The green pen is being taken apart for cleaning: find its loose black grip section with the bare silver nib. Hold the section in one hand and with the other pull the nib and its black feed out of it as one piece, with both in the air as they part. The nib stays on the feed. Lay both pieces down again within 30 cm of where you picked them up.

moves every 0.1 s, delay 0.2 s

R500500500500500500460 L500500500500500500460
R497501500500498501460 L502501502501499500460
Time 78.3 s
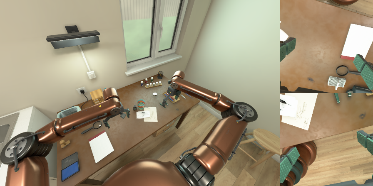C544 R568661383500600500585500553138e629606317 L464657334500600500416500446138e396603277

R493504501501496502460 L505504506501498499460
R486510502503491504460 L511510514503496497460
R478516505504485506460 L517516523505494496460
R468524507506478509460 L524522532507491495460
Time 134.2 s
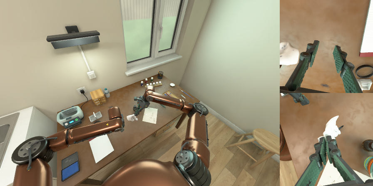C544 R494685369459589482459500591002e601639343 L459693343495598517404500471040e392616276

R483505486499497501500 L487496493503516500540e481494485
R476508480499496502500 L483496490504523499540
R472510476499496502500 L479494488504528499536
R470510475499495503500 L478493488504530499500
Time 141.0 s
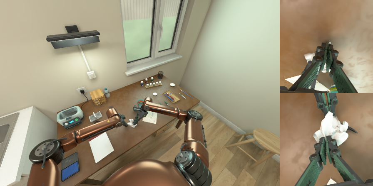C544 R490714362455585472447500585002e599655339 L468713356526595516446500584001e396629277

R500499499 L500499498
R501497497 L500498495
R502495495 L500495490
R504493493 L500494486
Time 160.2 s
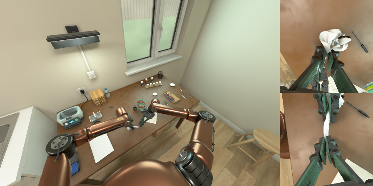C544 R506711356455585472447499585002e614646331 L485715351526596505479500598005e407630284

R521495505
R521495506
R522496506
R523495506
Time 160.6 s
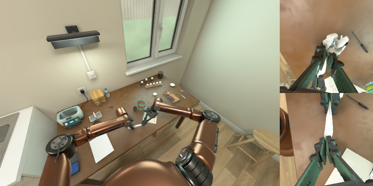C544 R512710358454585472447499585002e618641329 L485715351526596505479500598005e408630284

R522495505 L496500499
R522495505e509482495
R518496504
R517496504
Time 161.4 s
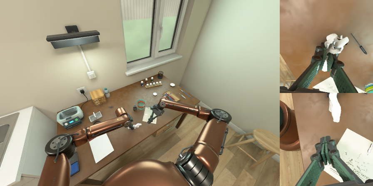C544 R526707361455585472447500585000e624632325 L484715351525597505479500598005e407629284

R493500499501501498540
R484499498503501496540
R472499496504502493540
R465500495505503491540
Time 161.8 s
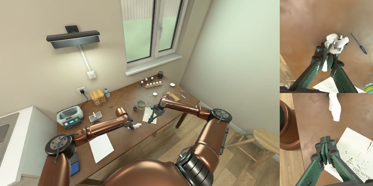C544 R525707361456586473447500585003e623633326 L484715351525597505479500598005e407629284

R460500494506504489540
R459500495507504489534
R459500495507504489500
R461501495506503490500
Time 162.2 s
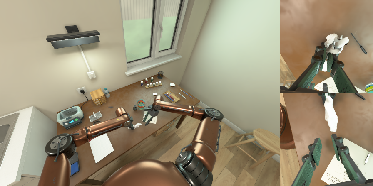C544 R514707360464591478450501586033e616638331 L484715351525597505479500598005e407629284

R467504495505503492500
R476507497504502494500
R487513498
R495516499
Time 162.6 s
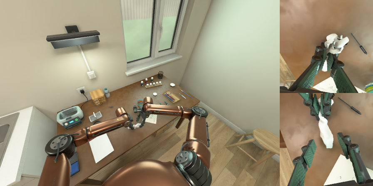C544 R499708358477596488454500589058e599647341 L484715351525597505479500598005e407629284

R500516499
R501511500
R500506500
hold
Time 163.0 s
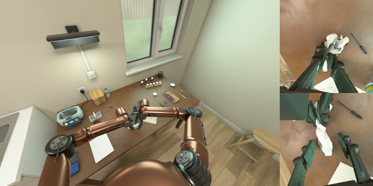C544 R497713358479597489454500589058e597651341 L484715351525597505479500598005e407629284

hold
hold
R500499499500500500460
R500499499500500500460
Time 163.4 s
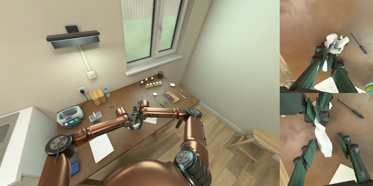C544 R497715358478597489454500589058e598651341 L484715351525597505479500598005e407629284

R500500500500500500460
R500500500500500500460
R500500500500500500460
hold
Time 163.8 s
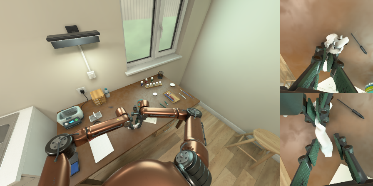C544 R497715358478597489454500589033e598651341 L484715351525597505479500598005e407629284

hold
hold
hold
hold
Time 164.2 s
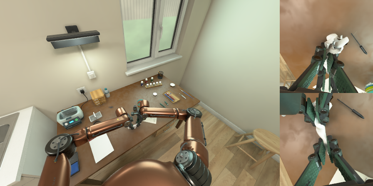C544 R497715358478597489454500589006e598651341 L484715351525597505479500598005e407629284

hold
R500500499
R499501499
hold
R499501500 L500500500500500500505
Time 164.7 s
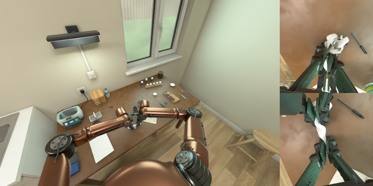C544 R497715358478597489454500589002e598651341 L484715351525597505479500598005e407629284

hold
hold
hold
hold
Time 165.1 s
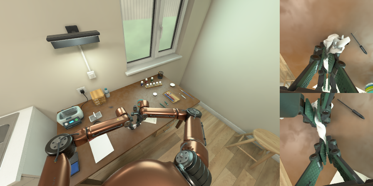C544 R496715358478597489454500589002e597651341 L484715351525597505479500598010e407629284

hold
R502500500
R504499500
R507499501
R509498503
R512497504
R515496505
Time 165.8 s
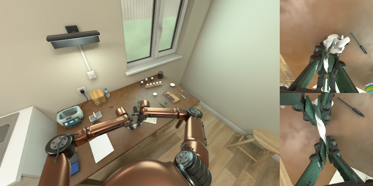C544 R498715358478597489454500589002e598651341 L484715351525597505479500598010e407629284

R517496505 L499500499
R518496506
R519496507
R520496508 L496501498500500501497
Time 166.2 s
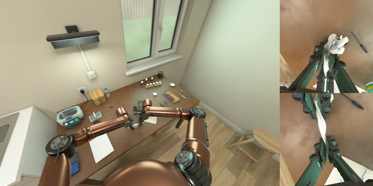C544 R503714360477597489454500589002e603647339 L485715351526596506479500598010e407629284

R522496508 L494501498499499501508
R523496508
R524495509
R526495511
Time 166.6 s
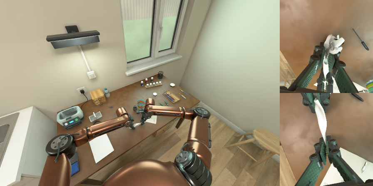C544 R508713361476596488454500589002e608644337 L486714351527596506479500598010e408630284

R527496511
R527496511
R528496511
R529495511
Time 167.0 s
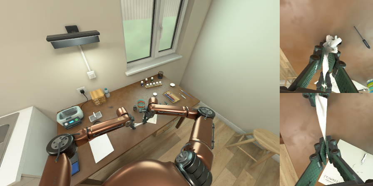C544 R514711363475596488454499589002e612640335 L487714351528596506479500598011e408630284

R528495511
R528495511
R525496510
R519497508 L486504497499499503500
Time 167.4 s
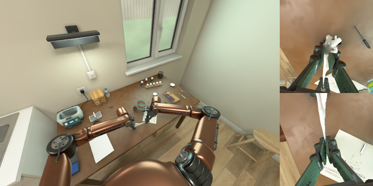C544 R520710365476596488454499589002e616635332 L487714351528596506480500598010e408630284

L486504497
hold
R510498506
hold
R509498505
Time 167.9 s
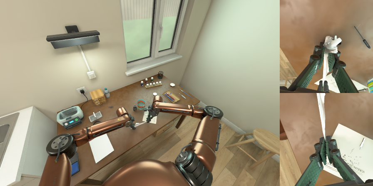C544 R522710365476596488454500589002e617634332 L487714351528596506480499598010e408630284

R506499504
R502499503
R497500501
R493500499
R489500498
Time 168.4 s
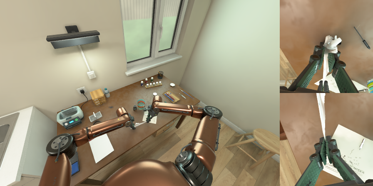C544 R521710365476596488454500589002e615635333 L487714351527596506480500598010e408630284

R488500497
R486500496 L494501499499499501490
R485501496
R483501495 L497500499500500501510
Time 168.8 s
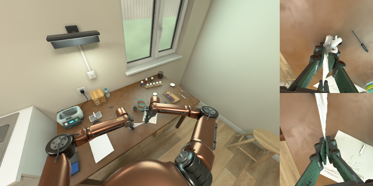C544 R516711364478597489454500589002e612639335 L484715351526596506479500598010e407629284

R484501495
R487500496
R491500497 L500499500
hold
